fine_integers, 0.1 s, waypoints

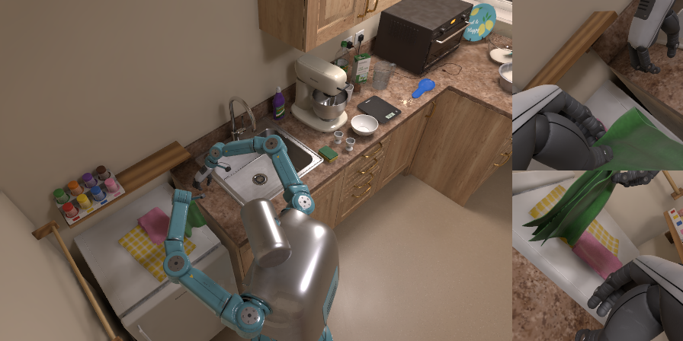R 601 -324 986, 12 -7 -99, 52 85 0, 28, tips 15 25 124, 21 68 126, 4 68 125. L 578 -123 1070, 0 0 -100, -86 51 0, 1, tips 15 -42 123, 21 -57 124, 5 -58 124. Base. Camera -193 579 2399, 32 -58 -75, -91 -41 -6
60070,-32418,98627,8129,28948,-529,2805,1523,2523,12421,2080,6812,12560,419,6845,12520,57822,-12277,106965,15593,-27264,-31,108,1548,-4156,12253,2081,-5697,12430,468,-5831,12416,0,0,0

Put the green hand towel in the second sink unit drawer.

60023,-32499,98577,8131,28948,-532,2813,1517,2519,12421,2097,6881,12475,427,6831,12471,57790,-12197,108139,15560,-27338,-29,0,1739,-5496,11722,1990,-4787,12105,479,-5489,12283,-42,1,-8
